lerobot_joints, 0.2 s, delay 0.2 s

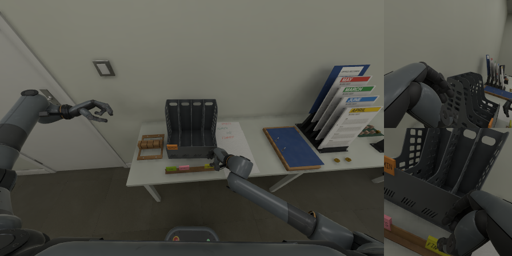R joints 2 48 -49 117 3 -41 70, 468 -100 99, 5 35 -93, 99 8 8, 23, tips 17 27 124, 25 67 125, 6 67 124, -13 40 66. L joints 32 66 -16 53 142 -87 -40, 569 406 331, -16 -80 -57, -81 44 -39, 22, tips 16 -27 123, 25 -66 124, 6 -66 125, -13 -40 66. Torso joints 748. Base. Head 1 48. Camera 129 1 741, 67 1 -74, 1 -100 0
{"right_j1.pos": 2.2, "right_j2.pos": 47.6, "right_j3.pos": -48.8, "right_j4.pos": 116.7, "right_j5.pos": 2.9, "right_j6.pos": -41.0, "right_j7.pos": 69.8, "right_grip.pos": 24, "right_thumb_x.pos": 16.7, "right_thumb_y.pos": 27.0, "right_thumb_z.pos": 123.6, "right_index_x.pos": 25.3, "right_index_y.pos": 66.8, "right_index_z.pos": 125.1, "right_middle_x.pos": 5.6, "right_middle_y.pos": 66.8, "right_middle_z.pos": 124.2, "right_ring_x.pos": -13.1, "right_ring_y.pos": 40.3, "right_ring_z.pos": 66.4, "left_j1.pos": 32.3, "left_j2.pos": 65.6, "left_j3.pos": -15.7, "left_j4.pos": 53.1, "left_j5.pos": 142.3, "left_j6.pos": -86.7, "left_j7.pos": -39.7, "left_grip.pos": 23, "left_thumb_x.pos": 16.4, "left_thumb_y.pos": -27.4, "left_thumb_z.pos": 123.4, "left_index_x.pos": 25.2, "left_index_y.pos": -65.9, "left_index_z.pos": 124.5, "left_middle_x.pos": 5.6, "left_middle_y.pos": -66.0, "left_middle_z.pos": 124.7, "left_ring_x.pos": -13.1, "left_ring_y.pos": -39.9, "left_ring_z.pos": 66.4, "t1.pos": 748.2, "forward.pos": 0.0, "left.pos": 0.0, "turn_left.pos": 0.0, "pan.pos": 0.6, "tilt.pos": 47.9}

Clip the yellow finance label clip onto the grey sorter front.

{"right_j1.pos": 1.2, "right_j2.pos": 45.3, "right_j3.pos": -49.2, "right_j4.pos": 112.9, "right_j5.pos": 0.7, "right_j6.pos": -38.5, "right_j7.pos": 69.7, "right_grip.pos": 14, "right_thumb_x.pos": 16.7, "right_thumb_y.pos": 32.0, "right_thumb_z.pos": 123.6, "right_index_x.pos": 24.3, "right_index_y.pos": 59.8, "right_index_z.pos": 124.2, "right_middle_x.pos": 5.6, "right_middle_y.pos": 62.8, "right_middle_z.pos": 124.2, "right_ring_x.pos": -13.4, "right_ring_y.pos": 40.8, "right_ring_z.pos": 65.8, "left_j1.pos": 32.4, "left_j2.pos": 65.6, "left_j3.pos": -15.7, "left_j4.pos": 53.0, "left_j5.pos": 142.3, "left_j6.pos": -86.8, "left_j7.pos": -39.7, "left_grip.pos": 23, "left_thumb_x.pos": 16.5, "left_thumb_y.pos": -27.3, "left_thumb_z.pos": 123.4, "left_index_x.pos": 25.0, "left_index_y.pos": -65.9, "left_index_z.pos": 124.5, "left_middle_x.pos": 5.6, "left_middle_y.pos": -66.3, "left_middle_z.pos": 124.9, "left_ring_x.pos": -13.3, "left_ring_y.pos": -39.9, "left_ring_z.pos": 66.5, "t1.pos": 748.3, "forward.pos": 0.0, "left.pos": 0.0, "turn_left.pos": 0.0, "pan.pos": 0.6, "tilt.pos": 47.9}
